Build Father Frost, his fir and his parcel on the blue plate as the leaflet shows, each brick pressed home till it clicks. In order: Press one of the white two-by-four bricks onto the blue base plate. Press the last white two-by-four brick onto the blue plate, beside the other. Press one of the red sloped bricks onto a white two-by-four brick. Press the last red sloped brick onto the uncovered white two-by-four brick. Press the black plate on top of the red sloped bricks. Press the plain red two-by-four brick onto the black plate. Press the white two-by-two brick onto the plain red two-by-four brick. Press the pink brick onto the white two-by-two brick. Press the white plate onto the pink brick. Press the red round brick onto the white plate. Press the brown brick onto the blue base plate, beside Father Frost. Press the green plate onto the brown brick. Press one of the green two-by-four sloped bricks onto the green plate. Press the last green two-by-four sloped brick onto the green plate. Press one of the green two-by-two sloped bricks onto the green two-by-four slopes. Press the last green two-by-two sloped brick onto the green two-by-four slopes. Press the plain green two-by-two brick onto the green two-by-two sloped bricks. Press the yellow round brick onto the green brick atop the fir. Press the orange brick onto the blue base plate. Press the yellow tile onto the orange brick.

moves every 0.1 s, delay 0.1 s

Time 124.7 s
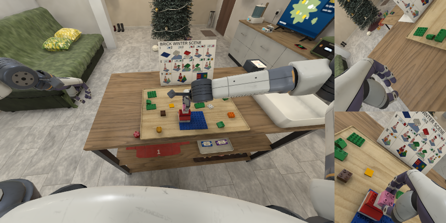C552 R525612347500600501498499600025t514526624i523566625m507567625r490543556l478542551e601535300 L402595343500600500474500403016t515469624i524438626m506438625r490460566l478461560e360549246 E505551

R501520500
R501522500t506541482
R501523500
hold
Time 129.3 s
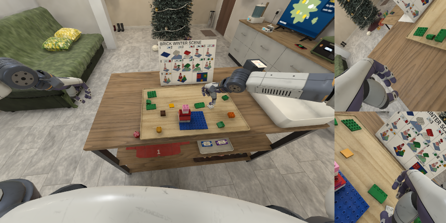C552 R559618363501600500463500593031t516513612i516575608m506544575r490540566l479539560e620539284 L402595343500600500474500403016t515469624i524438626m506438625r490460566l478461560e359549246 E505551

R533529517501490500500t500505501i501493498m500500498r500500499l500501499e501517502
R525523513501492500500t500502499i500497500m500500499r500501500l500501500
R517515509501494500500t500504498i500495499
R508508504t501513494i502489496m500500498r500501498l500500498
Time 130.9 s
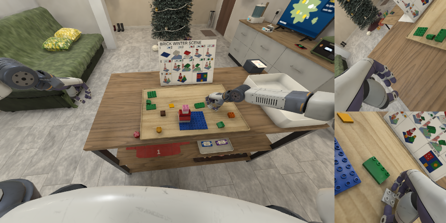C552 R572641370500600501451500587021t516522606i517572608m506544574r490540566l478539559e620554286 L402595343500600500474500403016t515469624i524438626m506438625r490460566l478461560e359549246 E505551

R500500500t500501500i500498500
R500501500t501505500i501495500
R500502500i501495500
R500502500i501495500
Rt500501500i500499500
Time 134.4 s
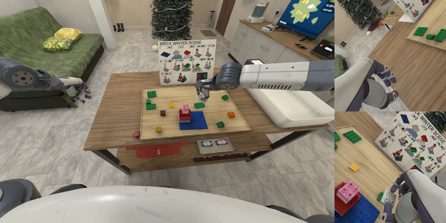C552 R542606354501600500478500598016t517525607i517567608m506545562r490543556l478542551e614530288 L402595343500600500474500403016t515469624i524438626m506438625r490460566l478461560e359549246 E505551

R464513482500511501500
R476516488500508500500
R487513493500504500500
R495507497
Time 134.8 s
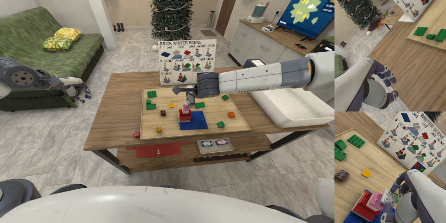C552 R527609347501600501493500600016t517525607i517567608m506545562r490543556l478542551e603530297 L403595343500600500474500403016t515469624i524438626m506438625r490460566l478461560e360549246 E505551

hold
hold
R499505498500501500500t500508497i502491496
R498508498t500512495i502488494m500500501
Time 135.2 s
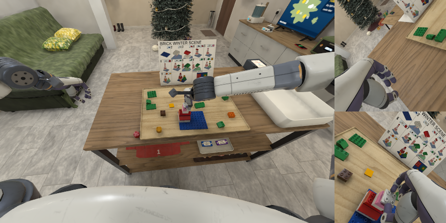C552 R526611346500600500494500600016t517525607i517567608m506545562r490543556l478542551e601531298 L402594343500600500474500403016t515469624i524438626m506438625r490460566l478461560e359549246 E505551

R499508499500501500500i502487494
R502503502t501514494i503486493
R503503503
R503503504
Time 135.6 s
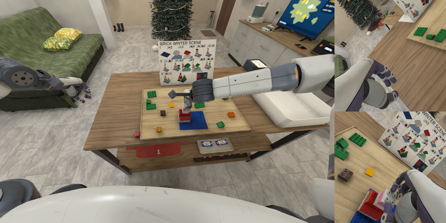C552 R525612346500600501495499600016t517525607i518567608m506545563r490543556l478542551e601532299 L402594343500600500474500403016t515469624i524438626m506438625r490460566l478461560e360549246 E505551

R500503501
R497502498
R498502497
R501502496
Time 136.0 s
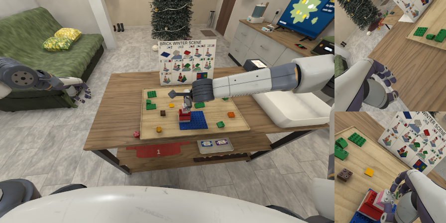C552 R525612346500600501496499600015t517525607i519567608m506545563r490543556l478542551e601532299 L402594343500600500474500403016t515469624i524438626m506438625r490460566l478461560e359549246 E505551

R503502499
R503502503
R502503503
R501504502
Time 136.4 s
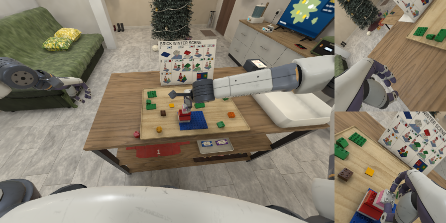C552 R526612346500600501495499600015t517525607i519567608m506545563r490543556l478542551e601533299 L402594343500600500474500403016t515469624i524438626m506438625r490460566l478461560e360549246 E505551

R500507501
R500511501
R501513501e497504503
R501513501
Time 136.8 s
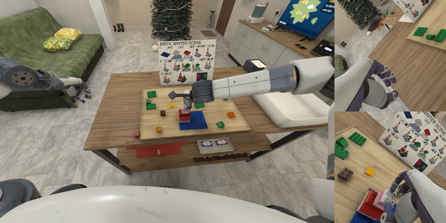C552 R525613346500600501495499600016t517525606i519567608m506545563r490543556l478542551e601534300 L402594343500600500474500403016t515469624i524438626m506438625r490460566l478461560e359549246 E505551

R501513502
R501512502
R501506502
R501501502
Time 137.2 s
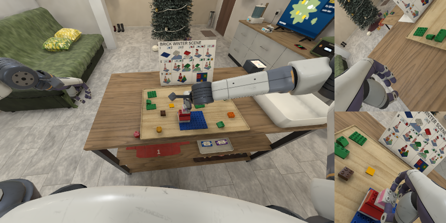C552 R525615346500600501495499600016t517525606i519567607m506545563r490543556l478542551e601534300 L402595343500600500474500403016t515469624i524438626m506438625r490460566l478461560e360549246 E505551

hold
R501501502
R501501501
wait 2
R501500501t500507498i500492497
R501499501t500500499i500499500
Rt500498500i500502500
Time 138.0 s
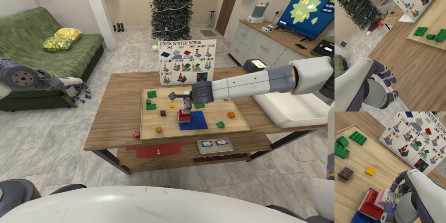C552 R525614346500600500495500600016t517525607i519567608m506545563r490543556l478542551e601533299 L402595343500600500474500403016t515469624i524438626m506438625r490460566l478461560e360549246 E505551

R501499501t499496500i500504500
hold
R500498501
R499494500i499502500m500499505r500498504l500499501
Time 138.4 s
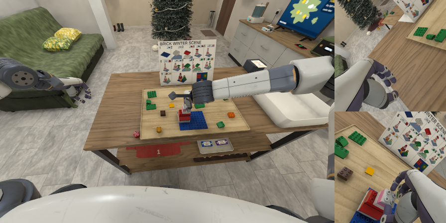C552 R526614346500600500495500600021t516522607i519570608m506545563r490543556l478542551e601533299 L402595343500600500474500403016t515469624i524438626m506438625r490460566l478461560e359549245 E505551

R498489499t501501500m500500506r500499504l501498505
R493485497i499501500m500500506r500498507l500499504
R485484494i499500500m500500506l500499503
R472489489500499500500r500500503l500500502e479490509
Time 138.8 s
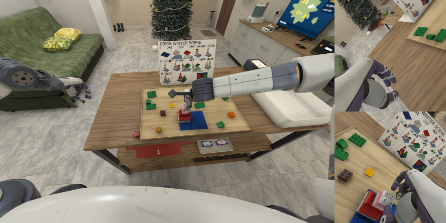C552 R525611346500600501496499600021t517522607i518572608m506544569r490541561l479540555e601531299 L402595343500600500474500403016t515469624i524438626m506438625r490460566l478461560e359549246 E505551

R461495484499498500500m500499503r500500502e468494515
R457500482r500500502l500500502e466495516
R459500483500498500500m500500501
R469501487r500500501l500500502
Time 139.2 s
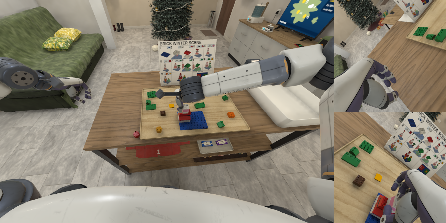C552 R512608341500600500494500600020t517522607i517572608m506543574r490540565l478540557e591529303 L402595343500600500474500403016t515469624i524438626m506438625r490460566l478461560e360549246 E505551

R478500491r500500501
R489500495l501500501
hold
Rl501499501
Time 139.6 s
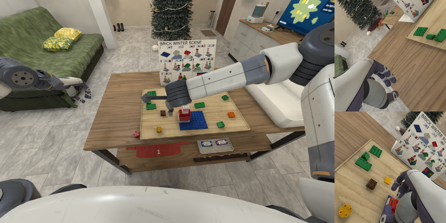C552 R503607337500600500493500600021t517522607i517572608m506544574r490540566l478540559e582529307 L402595343500600500474500403016t515469624i524438626m506438625r490460566l478461560e360549246 E505551

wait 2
Rt500499501i500501502m500500501
Rt500494508i500508510m499501511
Rt501483516i501520517m499509532
Rt501473515i504526513m499537546
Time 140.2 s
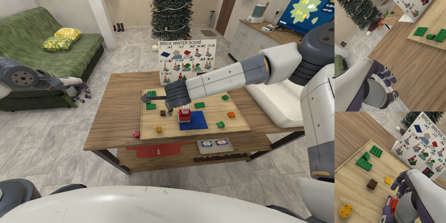C552 R502607337500600500493500600027t517519612i517578615m506543582r490540566l479539560e582529307 L402595343500600500474500403016t515469624i524438626m506438625r490460566l478461560e359549246 E505551

Rt498473507i506523505m501559537
Rt499483501i503513499m501544518
Rt498493499i503505499m501527502
Rt499497499m500511499
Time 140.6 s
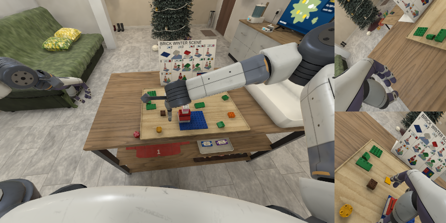C552 R502607337500600500493500600096t516489623i521605625m506597626r490540566l479539560e582529307 L402595343500600500474500403016t515469624i524438626m506438625r490460566l478461560e359549246 E505551

hold
R498501499t499512501i501493500m500490500
R493503497t499518501i501489500
R484507494500499500500t500516501i501490500m500488500
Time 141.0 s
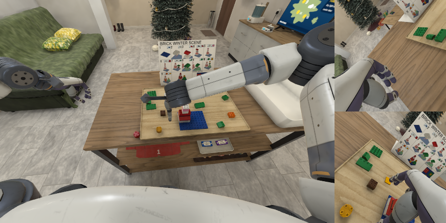C552 R502608337500600500493500600096t515491623i523602626m506603625r490540566l479539560e582529307 L402595343500600500474500403016t515469624i524438626m506438625r490460566l478461560e359549246 E505551

R471513489t500514500i500490499m500488500e470507510
R459518483500498500500t500515500i500488500m500488500e456509512
R451522479t500513500i500488500m500488500
R448523478500498500500t500504500i500488500m500488500e447524511
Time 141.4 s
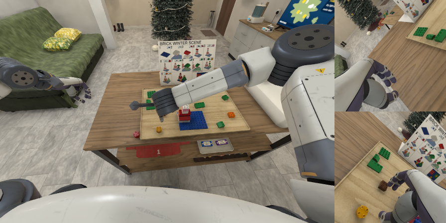C552 R490613332500600500491500600054t515515624i524584625m506583625r490540566l479539560e572531310 L402595343500600500474500403016t515469624i524438626m506438625r490460566l478461560e359549245 E505551

R447523478500498500500t500502500i500495500m500495500e453542510
R448523478500498500500t500502500i500495500m500495500e458556507
R450523479500498500500e463565502
R456522482t500505499i500496499m500496499l500500499e465562496
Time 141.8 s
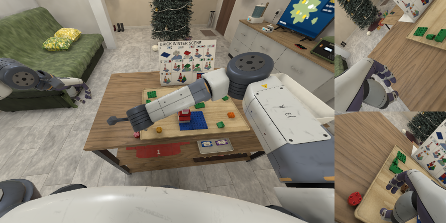C552 R470622323501600500489500599041t515519624i524575625m506574625r490540566l479539560e553546314 L402595343500600500474500403016t515469624i524438626m506438625r490460566l478461560e359549246 E505551

R468519486t500499500i500499500m500499500e476551494
R480514491t500500501e485534494
R491508496500499501500t500499501e496517497
R497503499m500501500e500506499
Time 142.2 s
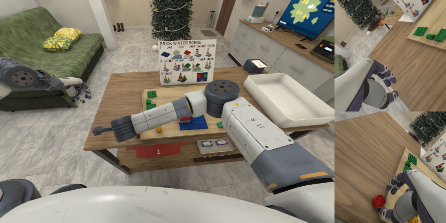C552 R460628319501600500488500599038t515520624i524573625m506573625r490540566l479539559e543565312 L403595343500600500474500403016t515469624i524438626m506438625r490460566l478461560e360549246 E505551

Re502502500
hold
hold
R499507500e500510498
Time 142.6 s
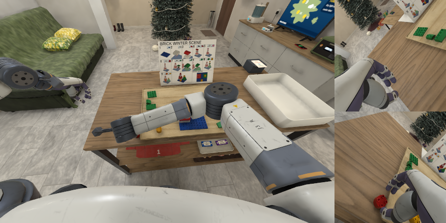C552 R459629318500600500487500599038t515520625i524573625m506574625r490540566l479539559e543567312 L402595343500600500474500403016t515469624i524438626m506438625r490460566l478461560e359549245 E505551

R499516500e499522495
R499521500e501530493
R500519500e502531492
R500513500e502522494
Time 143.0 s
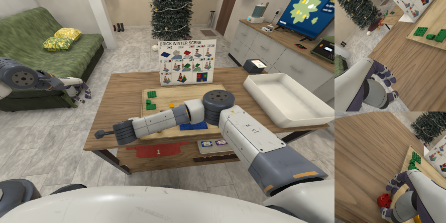C552 R458634319500600500487500599038t515520625i524573625m506574625r490540566l479539559e543573310 L402595343500600500474500403016t515469624i524438626m506438625r490460566l478461560e359549245 E505551

Re501511497
hold
hold
hold
R500501500t500506500i500495500m500495500e500505498
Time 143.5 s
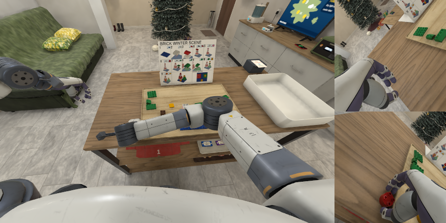C552 R458637318500600500487500599038t515520625i524573625m506574625r490540566l479539559e543579309 L402595343500600500474500403016t515469624i524438626m506438625r490460566l478461560e360549246 E505551

R500502500e501508497
Rt500506500i500495500m500495500e500508497
Rt500506500i500495500m500495500
Rt500501500i500495500m500498500
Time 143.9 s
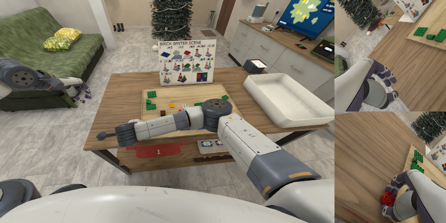C552 R458637318500600500487500599028t515526625i524568625m506569625r490540566l479539559e544581308 L402595343500600500474500403016t515469624i524438626m506438625r490460566l478461560e359549246 E505551

Rt500504499i500498500
Rt501511497i499496499m500496498r500500498l500500499
Rt502518495i499494498m500493497r500500497l500500497
R500497500t502519495i499492498m500492497l501500497
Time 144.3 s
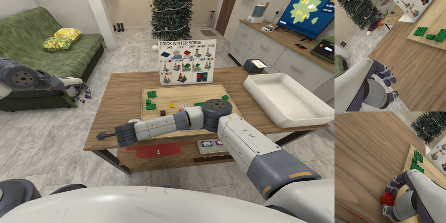C552 R458637318500600500487500599025t515527625i524567626m506568625r490540565l479539559e544581308 L402595343500600500474500403016t515469624i524438626m506438625r490460566l478461560e359549246 E505551

R500492500i499491497m500491497r500500497e501504499
R500484500t501518495r500500497l501501498e501508497
R500480500l500500498e501508497
R500484500r500500497l500500498e500505498
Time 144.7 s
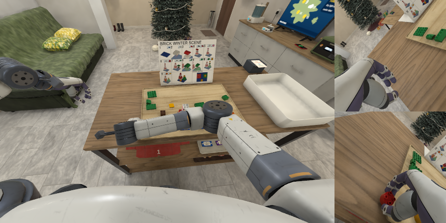C552 R458633318500600500487500599024t515528625i524566625m506568625r490540561l479539555e544583308 L402595343500600500474500403016t515469624i524438626m506438625r490460566l478461560e360549245 E505551

Rl500500498
R500499500r500500497l500501498
hold
hold
R500494500t502518495r499501499l500501499
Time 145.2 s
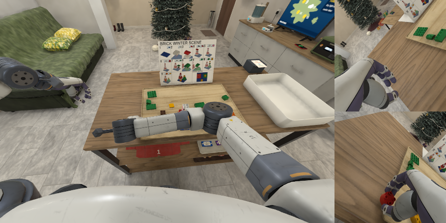C552 R458630318500600500487500599024t515528624i524566625m506568625r491540558l479540553e544584307 L402595343500600500474500403016t515469624i524438626m506438625r490460566l478461560e360549245 E505551

R500485500
R500471500
R500459500i498491498r500501499l500501499e496478507
R500451500e496461511
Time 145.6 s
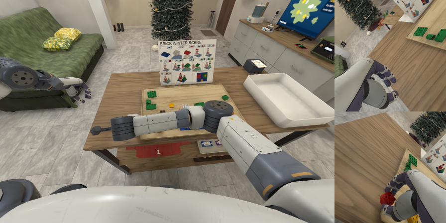C552 R458625318500600500487500599024t515528625i524566625m506568625r490541557l478541552e544582308 L402595343500600500474500403016t515469624i524438626m506438625r490460566l478461560e359549245 E505551

R502451501e498447513
R509460503500499500500r500502499e508447512
R518473507500497500500e520457509
R533485513500494500500e539476506
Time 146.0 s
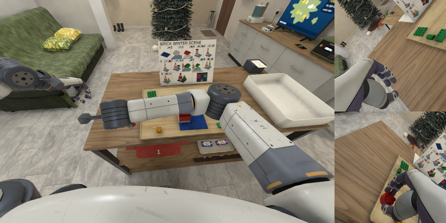C552 R459608319500600500486500599024t515528625i524567625m506568625r490542556l478542551e544565312 L402595343500600500474500403016t515469624i524438626m506438625r490460566l478461560e360549246 E505551

R545491519500491500500e556488503
R553494521500489500500e565495498
R555494522500489500500e567497493
R554493522499489500500e567502488
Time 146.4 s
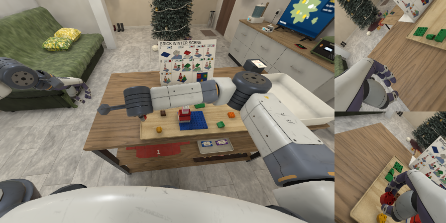C552 R475603325500600501476499597024t515528625i524567625m506568625r490543556l478542551e563559314 L402595343500600500474500403016t515469624i524438626m506438625r490460566l478461560e359549245 E505551

R554494522499489500500e563505483
R554493522500489500500
R555494522500489500500
R555495522500489500500
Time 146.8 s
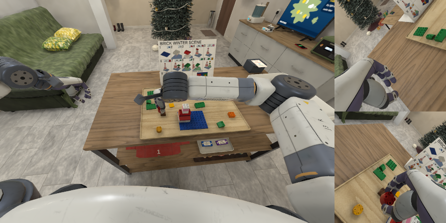C552 R495600333500600500462500593024t515528625i524567625m506568625r490543556l478542551e589559307 L402594343500600500474500403016t515469624i524438626m506438625r490460566l478461560e360549245 E505551

R554496522500489500500
R550503520500490499500
R543510518500492500500e533502474
R531515513500494500500
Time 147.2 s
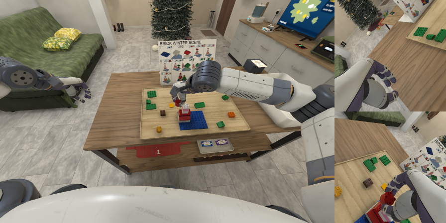C552 R516599342500600500449500586024t515528625i524567625m506568625r490543556l478542551e608559296 L402594343500600500474500403016t515469624i524438626m506438625r490460566l478461560e359549246 E505551

R520514508500496500500
R509510503
hold
hold
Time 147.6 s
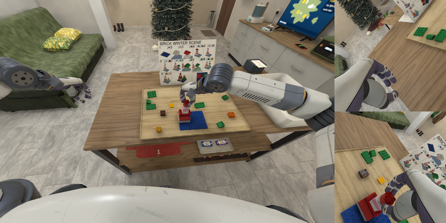C552 R525604345500600500444500583024t515528625i524567625m506568625r490543556l478542551e614561291 L402595343500600500474500403016t515469624i524438626m506438625r490460566l478461560e359549246 E505551

hold
R499504499
R498507498500499500500
R499507499
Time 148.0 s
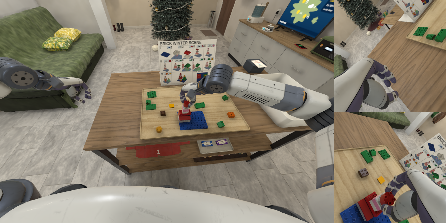C552 R525605345500600500444500583024t515528625i524567625m506568625r490543556l478542551e615561291 L402595343500600500474500403016t515469624i524438626m506438625r490460566l478461560e359549246 E505551

R500503503
R500502504
hold
R499502500
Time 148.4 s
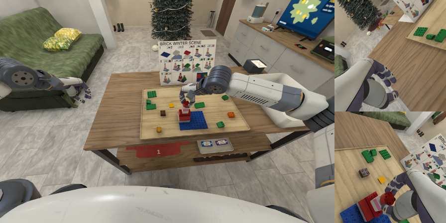C552 R525606346500600500443500582024t515528625i524566625m506567625r490543556l478542551e614562291 L402595343500600500474500403016t515469624i524438626m506438625r490460566l478461560e359549246 E505551

R498502496
R500502496
R503501498
R503501502
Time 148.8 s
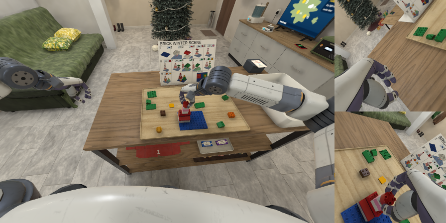C552 R525606345500600500443500582024t515528625i524567626m506568625r490543556l478542551e614562290 L402595343500600500474500403016t515469624i524438626m506438625r490460566l478461560e360549245 E505551

R501501504
R499502503
R499504501
R500507499
